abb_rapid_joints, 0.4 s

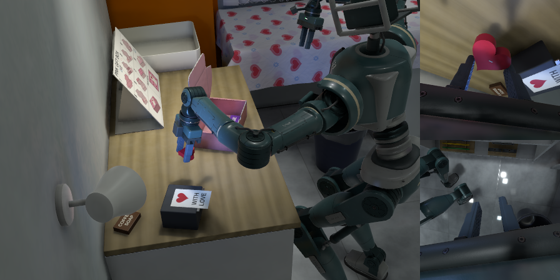R joints 121 69 -111 106 -63 83 -31, 424 -291 181, 2 33 -94, 91 -40 -12, 30. L joints 125 83 -122 106 -100 90 -94, 415 490 126, 13 23 -96, -90 43 -2, 49. Torso joints 275. Base. Camera -471 1342 1102, 53 -59 -60, -77 -63 -7
T_ROB_R: MoveAbsJ [120.6,69.4,-111.0,105.6,-63.0,82.8,-30.9], vmax, fine, tool0;
T_ROB_R: g_MoveTo 29.8;
T_ROB_L: MoveAbsJ [125.3,82.7,-121.7,105.5,-100.2,90.0,-94.0], vmax, fine, tool0;
T_ROB_L: g_MoveTo 48.7;
Set_torso [274.9];
Set_base [0.0,0.0,0.0];

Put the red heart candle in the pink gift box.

T_ROB_R: MoveAbsJ [120.5,69.5,-111.0,105.6,-63.0,82.7,-31.0], vmax, fine, tool0;
T_ROB_L: MoveAbsJ [123.7,72.1,-122.2,119.2,-92.9,93.9,-52.7], vmax, fine, tool0;
T_ROB_L: g_MoveTo 45.9;
